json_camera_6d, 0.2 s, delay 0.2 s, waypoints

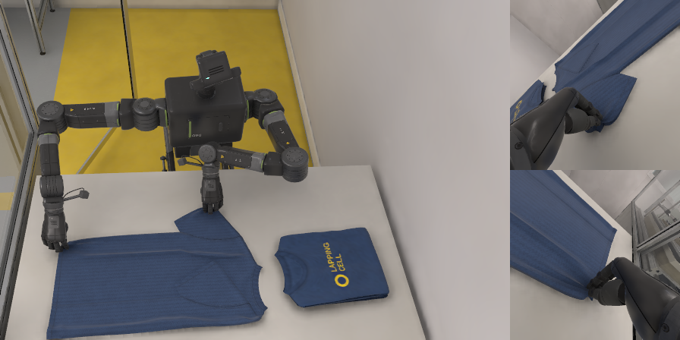R -654 258 1882, -7 64 76, 11 76 -64, 0, tips 15 43 125, 23 52 126, 5 53 125, -13 47 121, -27 49 109. L -177 142 2027, -8 65 76, -10 -76 64, 0, tips 13 -46 125, 21 -52 126, 4 -53 126, -13 -47 122, -28 -49 110. Base. Camera 2465, 8 -65 -76
{"right": {"position": [-0.654, 0.258, 1.882], "rotation": [0.991, -0.037, 0.128, 0.110, 0.764, -0.635], "gripper": 0.000, "thumb": [0.015, 0.043, 0.125], "index": [0.023, 0.052, 0.126], "middle": [0.005, 0.053, 0.125], "ring": [-0.013, 0.047, 0.121], "little": [-0.027, 0.049, 0.109]}, "left": {"position": [-0.177, 0.142, 2.027], "rotation": [-0.992, 0.029, -0.125, -0.102, -0.763, 0.638], "gripper": 0.000, "thumb": [0.013, -0.046, 0.125], "index": [0.021, -0.052, 0.126], "middle": [0.004, -0.053, 0.126], "ring": [-0.013, -0.047, 0.122], "little": [-0.028, -0.049, 0.110]}, "base": [0.000, 0.000, 0.000]}

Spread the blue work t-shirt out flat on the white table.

{"right": {"position": [-0.653, 0.245, 1.875], "rotation": [0.991, -0.025, 0.129, 0.102, 0.764, -0.637], "gripper": 0.000, "thumb": [0.019, 0.078, 0.106], "index": [0.019, 0.032, 0.117], "middle": [0.005, 0.042, 0.120], "ring": [-0.013, 0.047, 0.121], "little": [-0.027, 0.049, 0.109]}, "left": {"position": [-0.175, 0.128, 2.016], "rotation": [-0.991, 0.028, -0.127, -0.104, -0.765, 0.636], "gripper": 0.000, "thumb": [0.020, -0.082, 0.106], "index": [0.019, -0.030, 0.116], "middle": [0.004, -0.041, 0.120], "ring": [-0.013, -0.046, 0.122], "little": [-0.028, -0.049, 0.110]}, "base": [0.000, 0.000, 0.000]}
